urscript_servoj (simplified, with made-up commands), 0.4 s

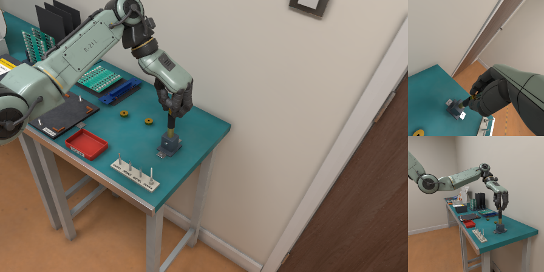R joints 18 28 80 -37 -99 71, 617 -297 154, 0 0 -100, -14 -99 0, 11, tips 20 41 148, 31 70 150, 8 71 150, -13 48 76. Torso joints 716. Camera -31 -483 702, 72 10 -69, 25 -96 13
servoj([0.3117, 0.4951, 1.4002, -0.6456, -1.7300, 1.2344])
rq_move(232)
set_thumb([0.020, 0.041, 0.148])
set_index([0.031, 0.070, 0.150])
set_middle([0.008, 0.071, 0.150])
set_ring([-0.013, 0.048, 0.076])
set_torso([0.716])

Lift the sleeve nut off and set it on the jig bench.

servoj([0.4060, 0.3475, 1.6387, -0.3889, -1.4666, 0.6200])
rq_move(255)
set_thumb([0.020, 0.050, 0.145])
set_index([0.030, 0.065, 0.148])
set_middle([0.008, 0.066, 0.148])
set_ring([-0.013, 0.049, 0.071])
